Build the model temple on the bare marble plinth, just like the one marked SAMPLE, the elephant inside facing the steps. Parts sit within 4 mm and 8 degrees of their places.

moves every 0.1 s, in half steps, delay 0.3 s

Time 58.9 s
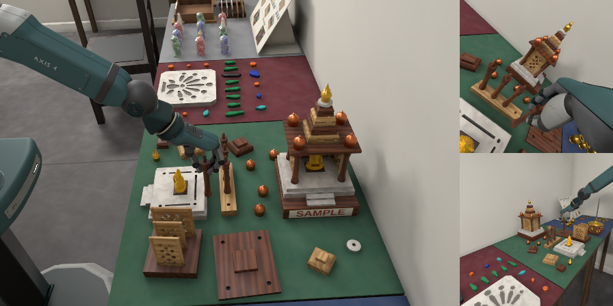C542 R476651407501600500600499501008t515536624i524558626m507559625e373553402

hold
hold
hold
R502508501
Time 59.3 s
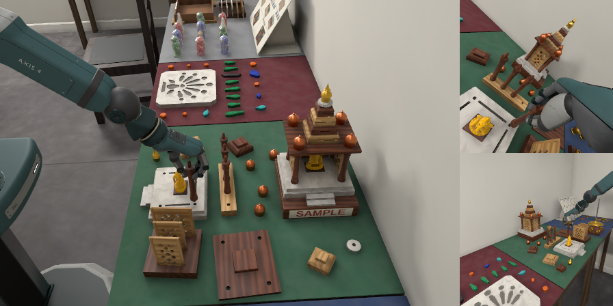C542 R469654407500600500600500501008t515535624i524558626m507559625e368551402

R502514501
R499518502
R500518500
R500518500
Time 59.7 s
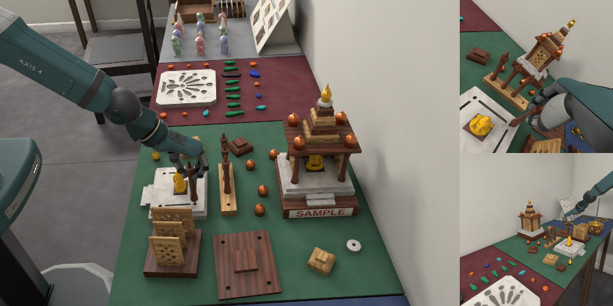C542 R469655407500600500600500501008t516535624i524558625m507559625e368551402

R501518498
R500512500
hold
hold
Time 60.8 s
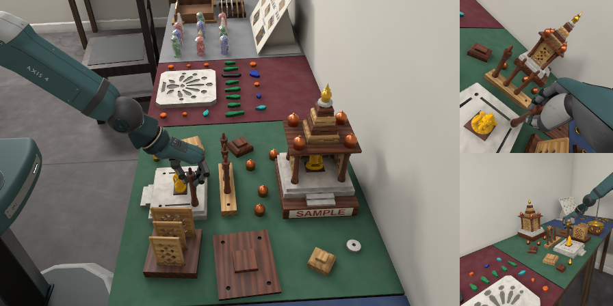C542 R469660407500600500600500501009t516535625i524558626m507559625e371552402

Rt500493500i500507500m500506500
Rm500503500
Ri500501500
hold
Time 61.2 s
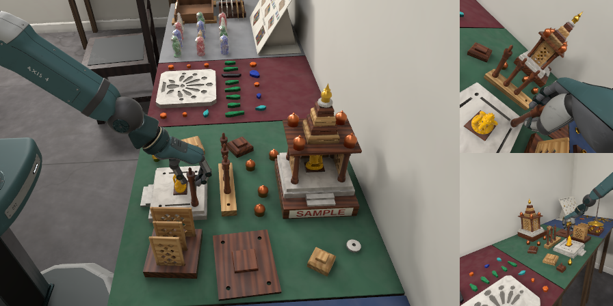C542 R469660407500600500600500501023t515528625i524566625m507567625e371553402

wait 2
R500482500
R501462498
R501446498
R502442501
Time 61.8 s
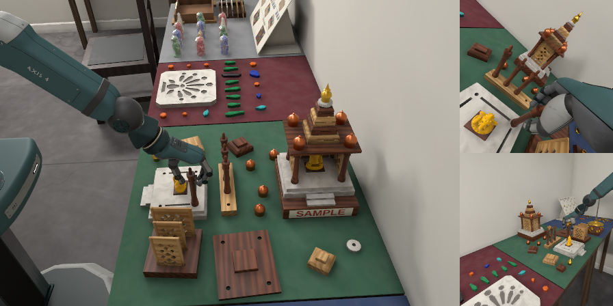C542 R469660407500600500600500501027t515526624i524568625m507568625e371552402

R512442507
R527448512500498500500
R549468524499494502500
R565486535499492502500
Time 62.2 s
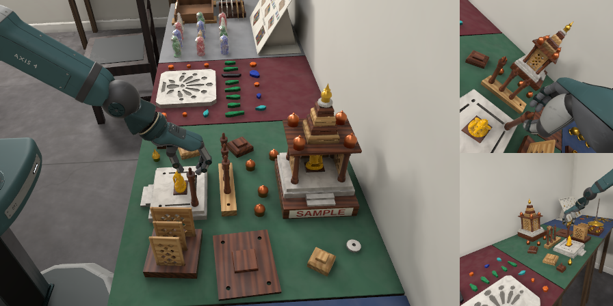C542 R469649407500600500600500501027t515526624i524568625m507568625e366550402

R575498542500492500500
R570506544501494498500
R550516533501496498500
R530522520
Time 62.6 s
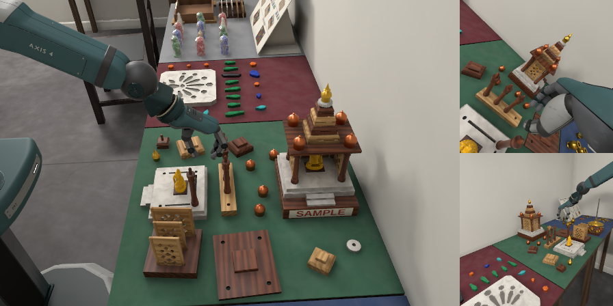C542 R480643412499600500600501505027t515526624i524568625m507568625e370552403

R513516509501498498500
R504506505
hold
hold
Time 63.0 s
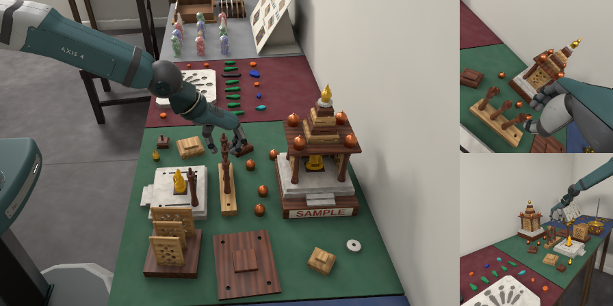C542 R490646418499600500600501508027t515526624i524568625m507568625e381557405

R499522502
R499544502
R499560502
R500560500
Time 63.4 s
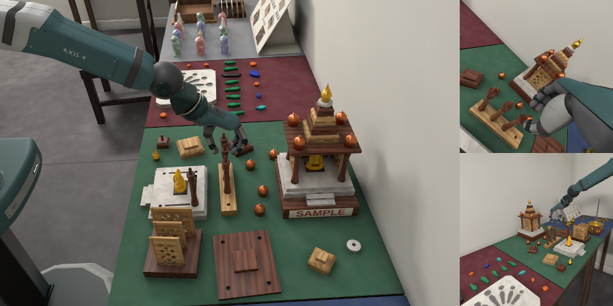C542 R490647419500600500600500508027t515526624i524568625m507568625e381558406

R500548500
R500534500
R498518499
hold
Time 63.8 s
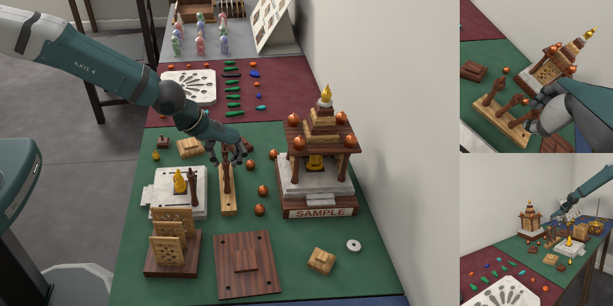C542 R490658419500600500600500508027t515526624i524568625m507568625e386560406

hold
R500500500
Rt500506500i500495500m500495500
hold
Ri500495500m500495500
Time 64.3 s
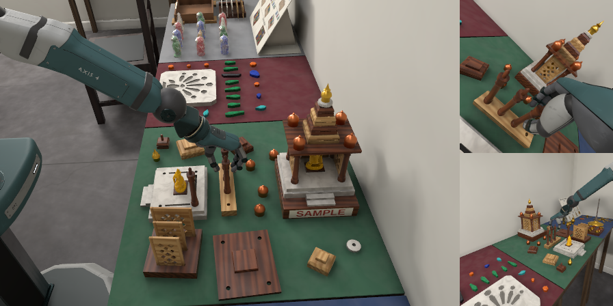C542 R490662419500600500600500508027t515526624i524568625m507568625e387562406

Rt500505500i500494500m500495500
Rt500504500i500495500m500495500
Rt500505500i500494500m500495500
Rt499505500i500494500m500495500
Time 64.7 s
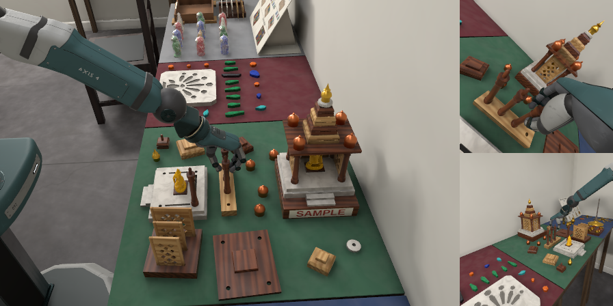C542 R490662419500600500600500508016t516531624i524563626m507563625e387562406

Rt499500500i500494500m499500500
Ri500494499
Rt500507498i499498499m499496498
Rt501508498i499501499
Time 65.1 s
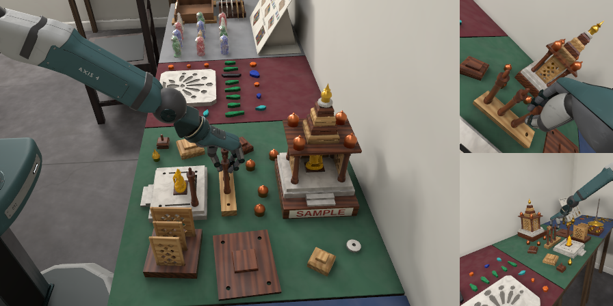C542 R490662419500600500600500508008t515534625i524556626m507559626e387562406

Rt501507498i499500499
Rt500505499
hold
hold
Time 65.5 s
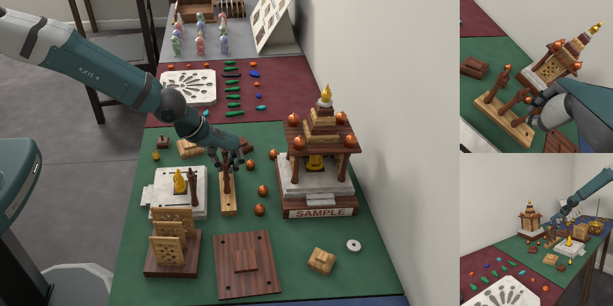C542 R490662419500600500600500508006t515535625i523554625m506559626e387562406

R500482500
R498466499
R494452499
R484450496
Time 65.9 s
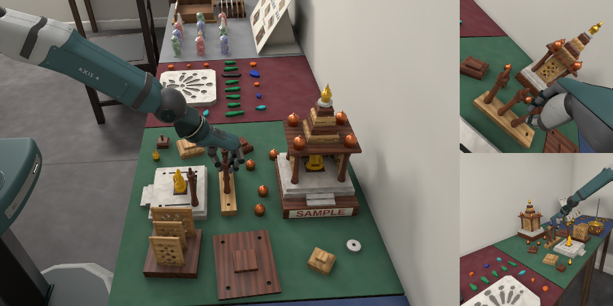C542 R490662419500600500600500508006t516535625i523554625m506559626e387562406

R462452496
R438460494
R424472503500498500500t498505499
R424484516499494502500
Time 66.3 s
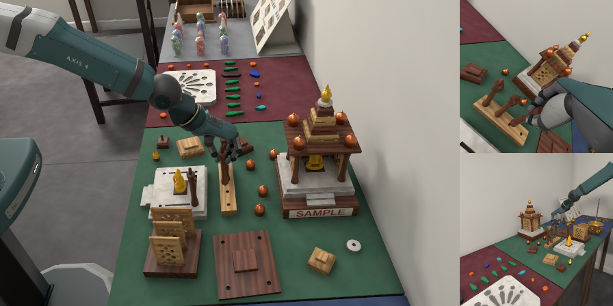C542 R487652419500600500600500508006t516535625i523554625m506559626e383558406

R439494542499490502500
R457502563499486502500
R477514574499484502500
R488524573500486500500
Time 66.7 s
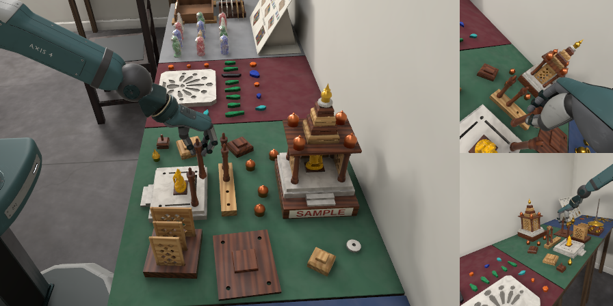C542 R472647420500600500599500511006t515535625i523554625m506559626e369552405

R496532554502490501500
R497534532502494501500
R500522513
R499508506
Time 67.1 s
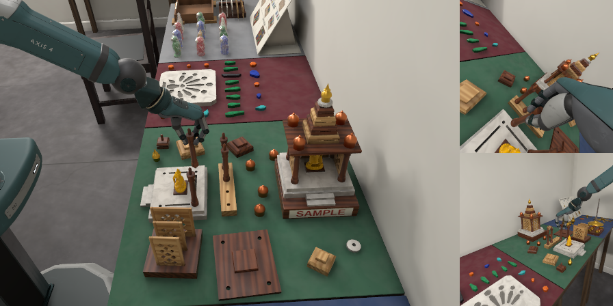C542 R468650434500600500598500521006t514535625i523554625m506559626e366551408

hold
hold
R498506499
R498514499
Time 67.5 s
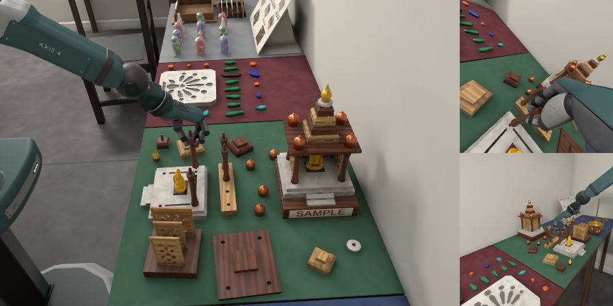C542 R467654437500600500597500523006t514535625i523554625m506559626e369552409

R498518499
R500520500
R503520504496494503500
R503518506494490503500
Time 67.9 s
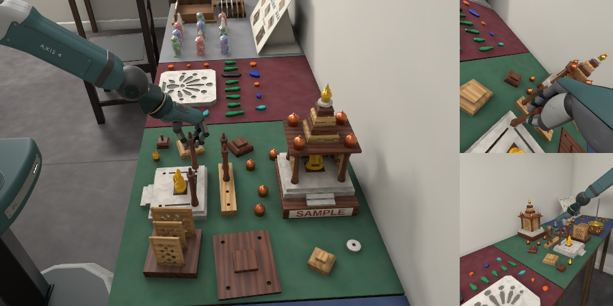C542 R467656437500600500597500523006t514535625i523554625m506559626e370552409

R503512506495492502500
R501502503497496501500
hold
hold
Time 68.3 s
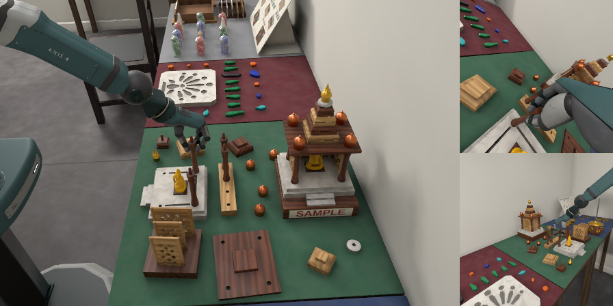C542 R468660437498600497596502527006t514535625i523554625m506559626e373554410

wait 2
Rt500503499i501500500m500498499
Rt500501500i500499500m500499500
Rt500498500i500502500m500502500
Rt500496500i500505500m500504500
Rt500489499i500510500m500511499
Ri500512500
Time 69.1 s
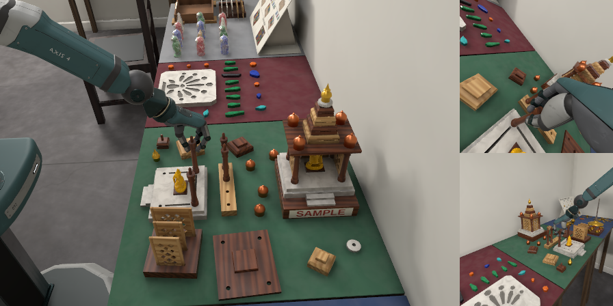C542 R468660438498600497596503528007t515534625i524554625m506560626e373554411

Rt500494499m500504499
Rt500499500m500499500
Ri500502501
hold
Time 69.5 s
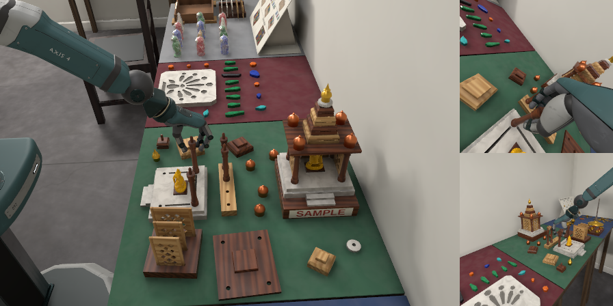C542 R468660438498600497596503528027t515525625i524565625m506570625e373554411

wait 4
R500480500
R501456498
R504436497
R511432497499502502500t500501500
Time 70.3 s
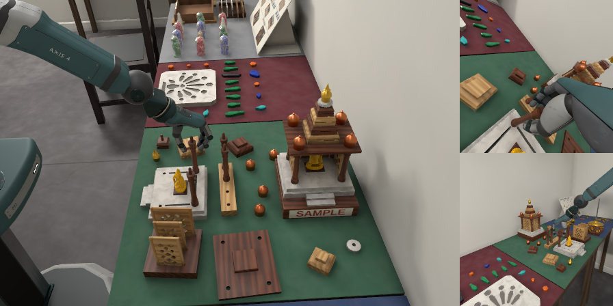C542 R468660438498600497596503528028t515525625i524568626m506568625e373554411

R532438490499506506500
R557454483499508511500
R581478475499512515500
R591498469500514518500
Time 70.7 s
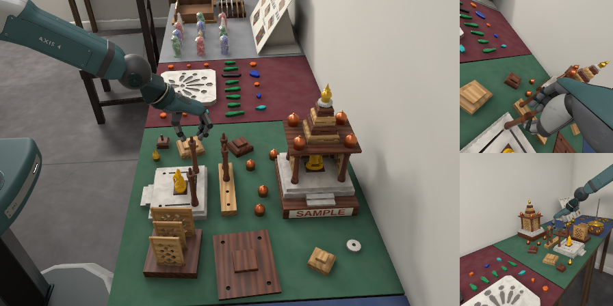C542 R469648437498600496596503527028t515525625i524568626m506568625e368552409

R576516472500512513500
R550522479500508509500
R522516489
hold
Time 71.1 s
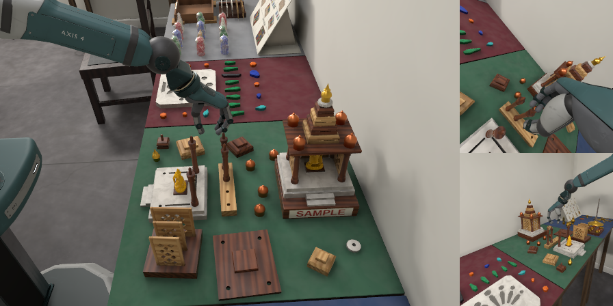C542 R483642433487599496597514520027t515526625i524568626m506568625e381558410

hold
hold
R498522499
R498546499501502498500
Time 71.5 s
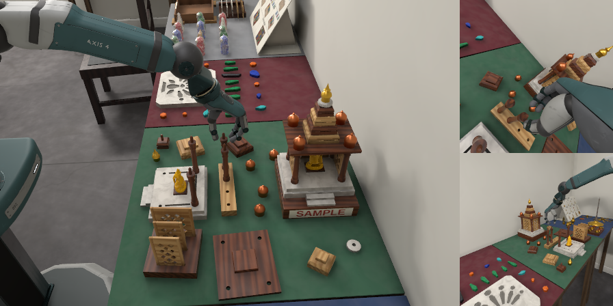C542 R490646430483598497597518516027t515526625i524568626m506568625e388562410

R498562499
R500562500
R500550500500500500500
R499536502
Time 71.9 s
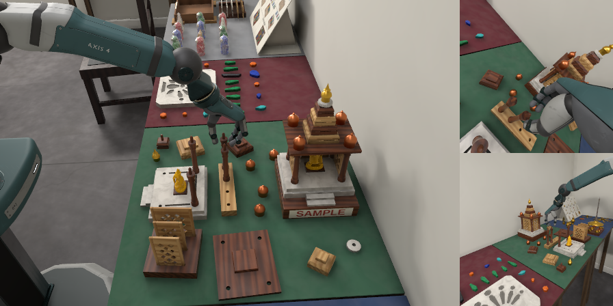C542 R489650430483599497597517516027t515526625i524568626m506568625e389563410

R499518502
R500506500
hold
hold
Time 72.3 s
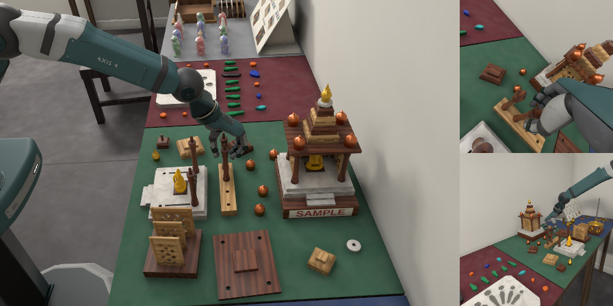C542 R489661430483599498597517515027t515526625i524568626m506568625e392566411

Rt500506500i500494500m501495500
hold
Rt500506500i500493500m500495500
Rt500506500i500493500m500495500
Rt500505500i500493500m500495500
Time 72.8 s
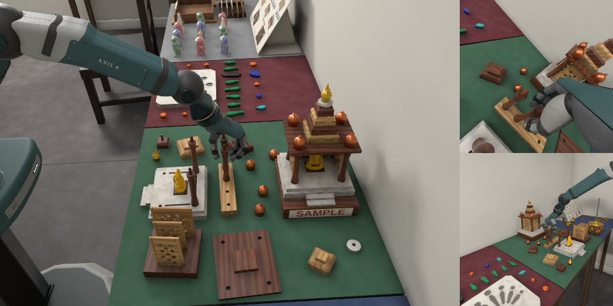C542 R489662430483599498597517516025t515527625i524567626m506567625e392566411

Rt500506500i500493500m500495500
Rt500503499i500497499m500499499
Rt501506498m500498499
hold
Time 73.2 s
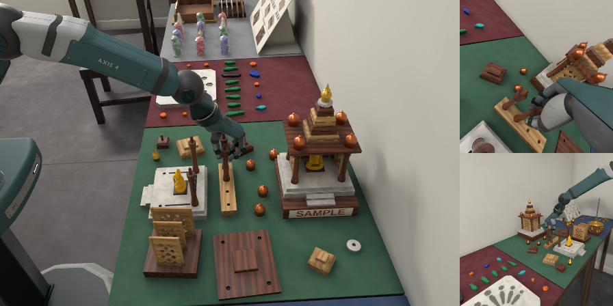C542 R489662430483599498597517516010t515534625i524558626m507560626e392566411

Ri499497499
Rt500504499
hold
hold
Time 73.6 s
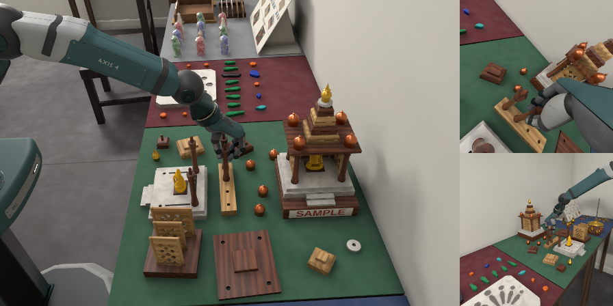C542 R489662430483599498597517516008t515535625i524557626m507560626e392566411

R498482499
R498460499
R495440497
R488432493
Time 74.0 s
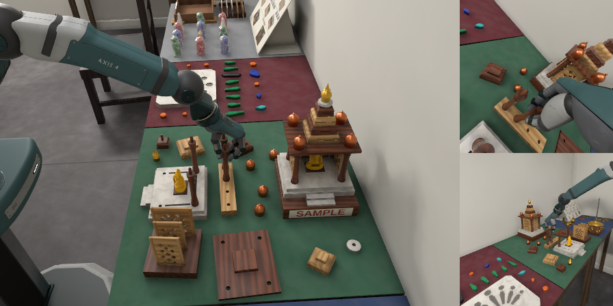C542 R489661430483599498597517516008t515535625i524557626m507560626e392566411

R474430484500502500500
R456432477500504500500
R434440467499504502500
R417452460499506502500
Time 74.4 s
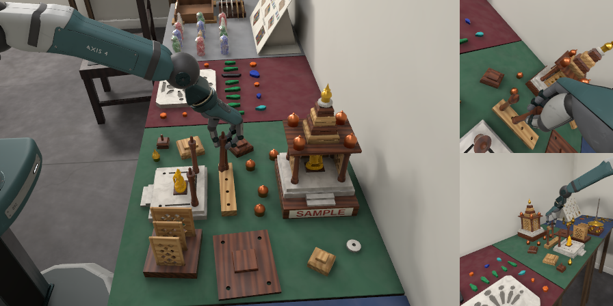C542 R488649429484599497597517515008t515535625i524557626m507560626e388562410

R406466455499508502500
R401480452499508502500
R403492448499508502500
R409502450499510502500
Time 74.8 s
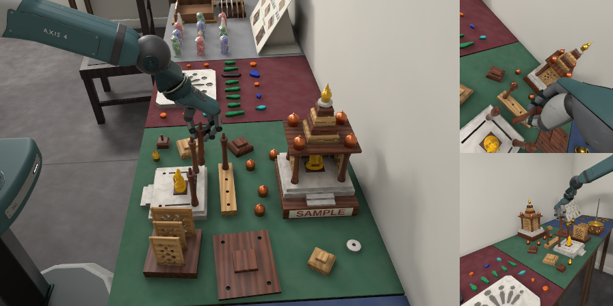C542 R473638422484599498598516512008t515535625i524557626m507560626e373553406

R426518452501510503500
R447534458501510503500
R468558467501508503500
R479576475499506502500
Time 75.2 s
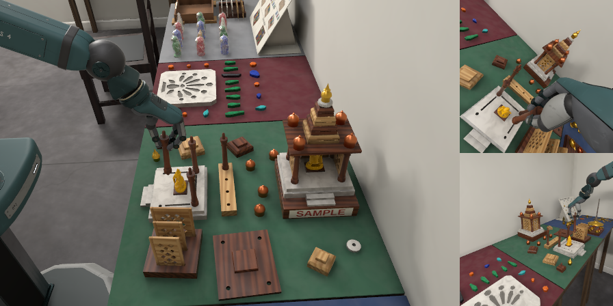C542 R454636412484599499599516505008t515535625i524557626m507560626e354547403

R490572485
R497556494
R497532496
hold
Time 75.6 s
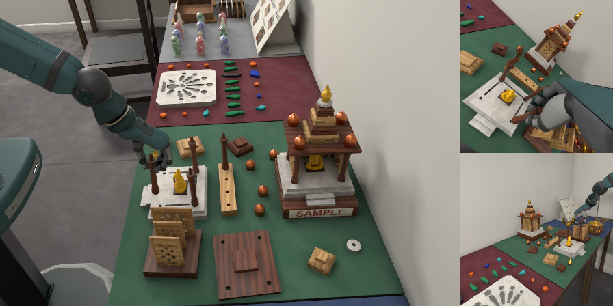C542 R447649406483598500598517500008t515535625i524557626m507560626e351547402

hold
hold
hold
Rt501504499m499497498
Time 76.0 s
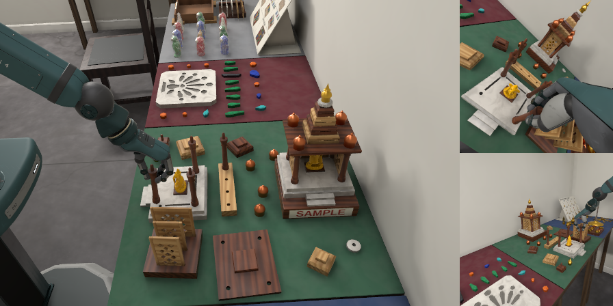C542 R447655406483598500598517500008t515535625i524557626m507560626e355548402

R500502500500500496500
R499508502498496487500
R496508503499496486500
hold
hold
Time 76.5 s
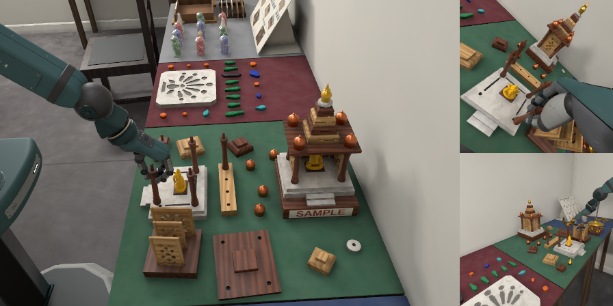C542 R447655406485599500599515500008t515535625i524556626m506559625e355548402

hold
hold
R499500506500498500500
R497502510
R498508508
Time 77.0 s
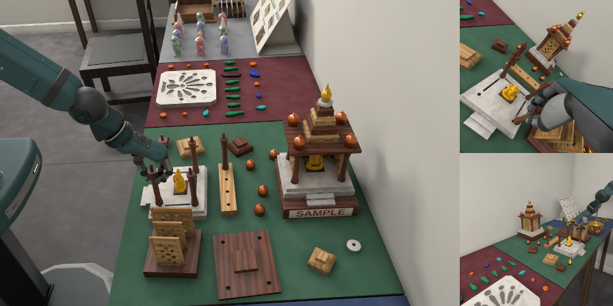C542 R447656406490599499599510501007t515535625i524556626m506559625e353547402

R501512503
R503516495504510500500
R501518489509518500500
R499512493508516502500t499504499m501498500
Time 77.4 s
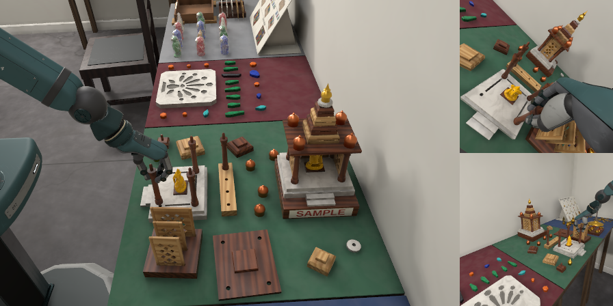C542 R446657407490599499599510502007t515535625i524556626m506559625e353547402

hold
R501500498
hold
hold
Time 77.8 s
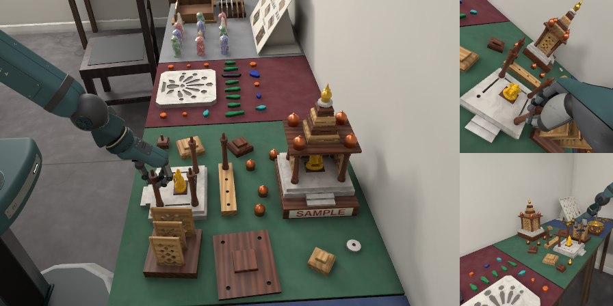C542 R446660406489599505599511494007t515535625i524556626m506559625e356548402

hold
Rt500502499i500499499m500499499
Rt500501500i500499500m500499500
Rt500498500i500502500m500502500
Rt500496500i500505500m500505500
Rt500490500i501513500m500511500
Rt500492500i500511500m500509500
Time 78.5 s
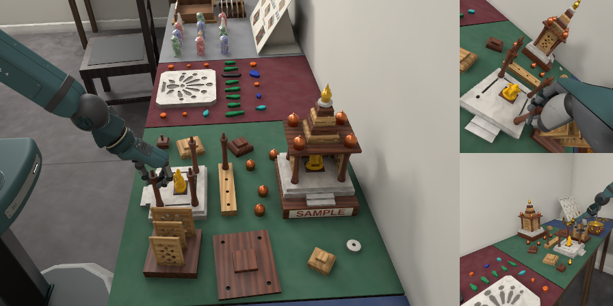C542 R447660406489599505599511493008t515535625i524556626m507560625e356548402

Ri499507500m500503500
Rt500499500i499501500
hold
hold
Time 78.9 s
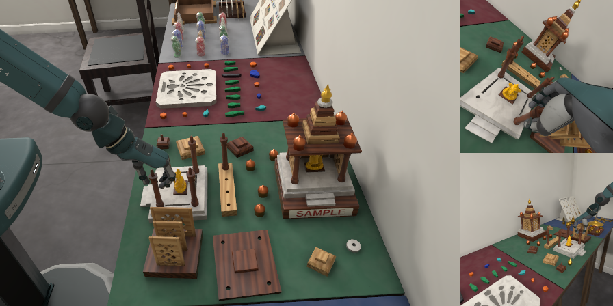C542 R447660406489599505599511493026t515527625i525567626m507569625e356548402

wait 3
R500480500
R500458500
R502444501
R507440504498498499500
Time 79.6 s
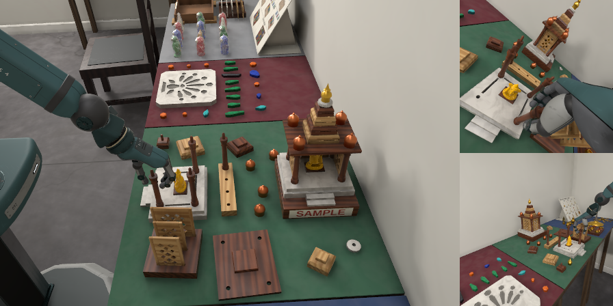C542 R447660406489599505599511493027t515526625i524568626m507568625e356548402

R523444512499494497500
R541452524499492497500
R562470542499488497500
R577488555498484495500
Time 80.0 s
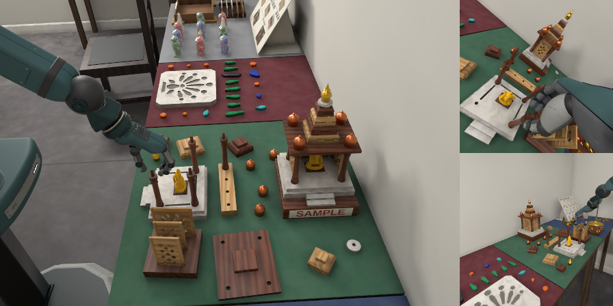C542 R448648407490599504599510494027t515526625i524568626m507568625e350547402

R583498565498482492500
R583498569498482492500
R581500574499484493500
R579502578500484491500
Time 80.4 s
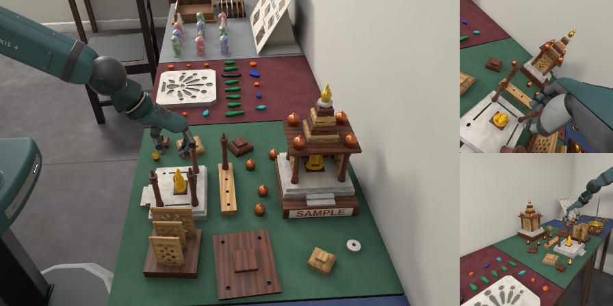C542 R461642416493600502600507504027t515526625i524568626m507568625e356548403

R574506578500484491500
R565508573499486493500
R550514560501488494500
R531518544500492496500
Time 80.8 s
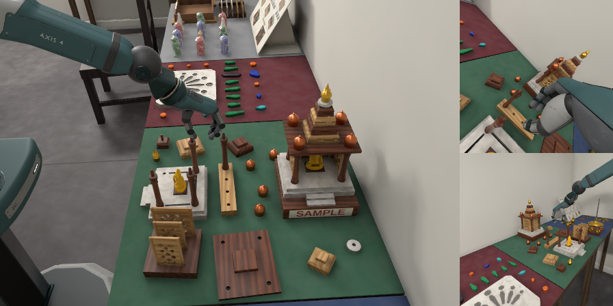C542 R478642431497600501599503516027t515526625i524568626m507568625e371553407

R513512523
R504506509
R501500503501500498500
hold
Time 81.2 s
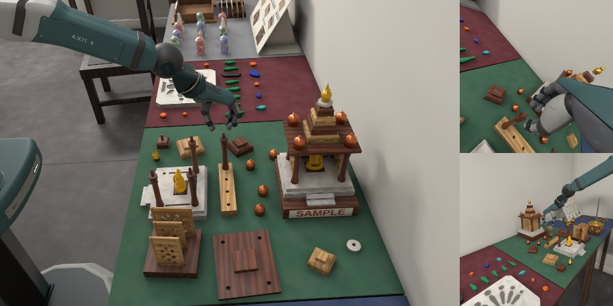C542 R488645441500600500597500523027t515526625i524568626m507568625e381558412

R500500500
R501508498
R503518499
R503536499
R502552501
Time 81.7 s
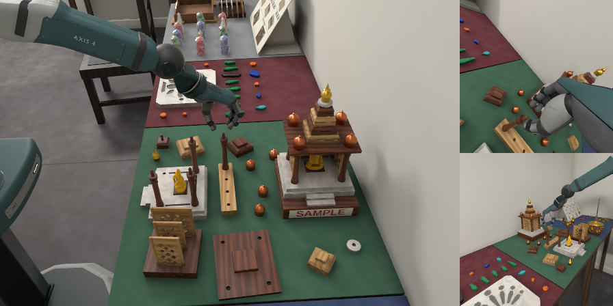C542 R488646442501600500597499523027t515526625i524568626m507568625e382558412

R500556500
R500550500
R500538500
R500528500
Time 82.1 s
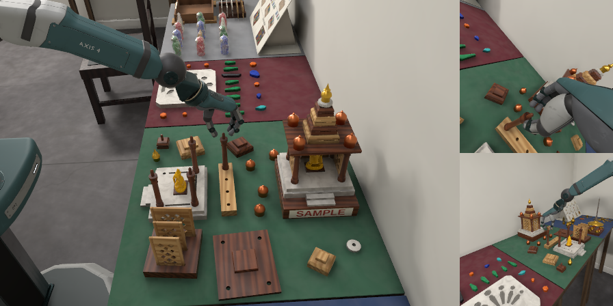C542 R488652442501600500597499523027t515526625i524568626m507568625e384560413

R500516500
hold
hold
hold
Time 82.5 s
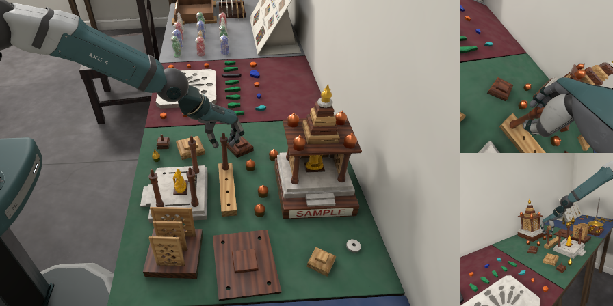C542 R488661442501600500597499523027t515526625i524568626m507568625e388563414

hold
Rt500507500i500494500m500495500
hold
Rt500507500i500494500m500495500
Rt500506500i500494500m500495500
Rt500506500i500494500m500495500
Rt500506500i500493500m500495500
